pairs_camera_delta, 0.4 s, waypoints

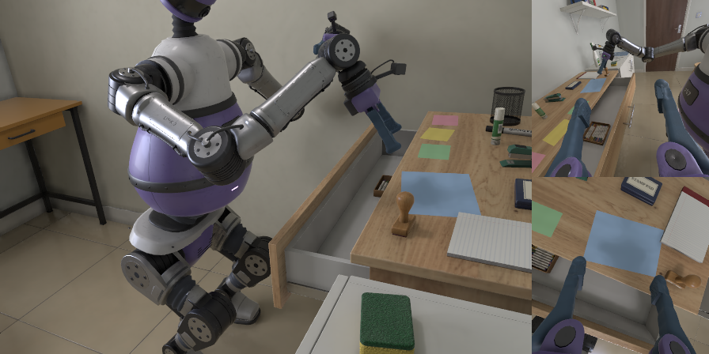R 269 -86 934, 59 78 20, -27 43 -86, 100. L 213 -390 1354, -17 50 -85, -99 -10 14, 100. Camera 594, -8 -91 -41

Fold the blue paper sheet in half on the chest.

R: position x=+72 y=+45 z=-5 rotation rx=-0.7 ry=+0.2 rz=+1.0 | L: position x=+0 y=+0 z=+0 rotation rx=+0.0 ry=+0.1 rz=+0.0
